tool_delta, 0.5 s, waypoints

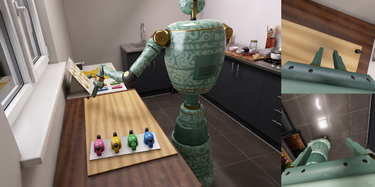R 503 590 1859, 0 100 0, 96 0 27, 110. L -396 601 1379, -44 88 -19, -37 2 93, 32. Base. Camera 695, -3 40 91, 100 6 0

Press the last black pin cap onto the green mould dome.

R500500500 L517643528479500536500 B500500500
